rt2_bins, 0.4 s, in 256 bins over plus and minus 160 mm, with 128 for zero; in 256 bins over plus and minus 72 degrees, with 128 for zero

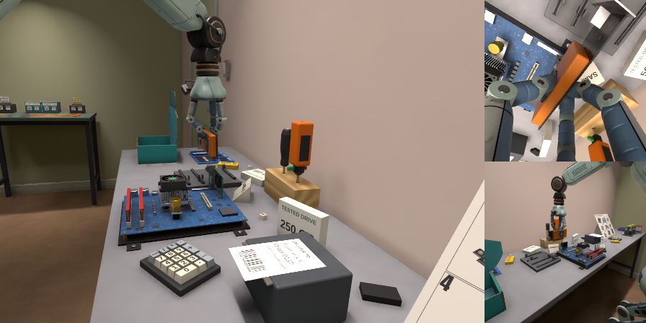R 475 249 176, 5 0 -100, 100 4 5, 8, tips 0 -19 145, 3 6 145, -7 7 142. Base. Camera 293 -525 303, 33 91 -25, 94 -33 4

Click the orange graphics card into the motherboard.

0 108 65 100 128 129 127 211 128 128 128 129 127 129 128 128 128 128 128 128
